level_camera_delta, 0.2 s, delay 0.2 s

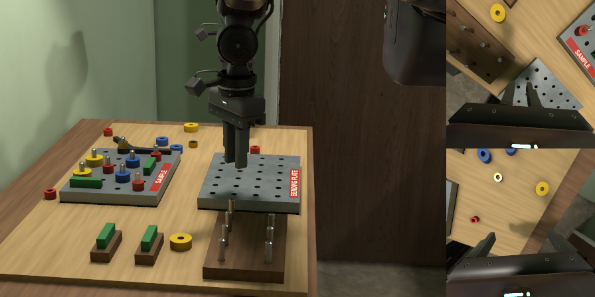R 31 404 1583, 0 100 0, -40 0 92, 110. L 24 408 1124, 0 100 0, -54 0 84, 24. Base. Camera 523, 0 33 94, 100 0 0

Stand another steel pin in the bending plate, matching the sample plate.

R500500500500500500500 L493511432500500500500 B500500500
